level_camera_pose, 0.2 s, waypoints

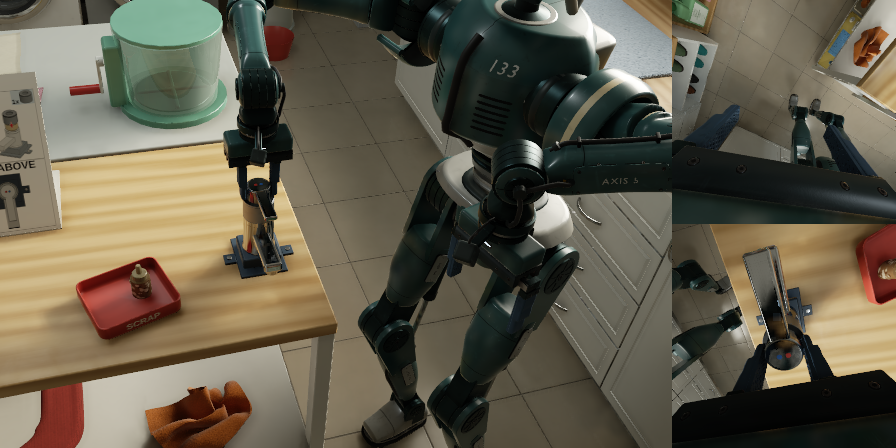R -83 858 1057, 0 100 0, -95 0 -31, 43. L 249 736 706, 0 100 0, -56 0 83, 110. Base. Camera 1023, 4 66 75, 100 -7 0
R479714514500600500405500469043 L562684427500600500444500583110 B500500500

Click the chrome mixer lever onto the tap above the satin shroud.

R479714514500600500405500469055
